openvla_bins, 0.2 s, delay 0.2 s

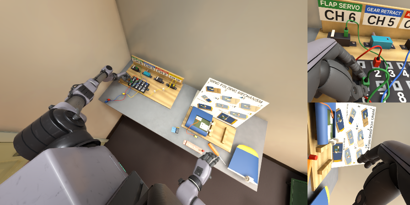R 317 355 579, 86 21 47, 14 -97 19, 96, tips 15 -12 123, 26 105 124, 5 106 125, -16 106 122, -40 102 103. L -220 -203 966, 63 50 59, -31 86 -41, 2, tips 14 -34 125, 21 -57 126, 5 -45 62, -12 -43 55, -28 -40 51. Base. Head 46 69. Camera 873, 0 -36 -93

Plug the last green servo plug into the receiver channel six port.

128 128 128 128 128 128 255 128 128 128 128 128 128 128 128 128 128 128 128 128 128 128 128 128 128 128 128 128 0 128 128 128 128 128 128 128 128 128 128 128 128 128 128 128 128 128 128 128 128
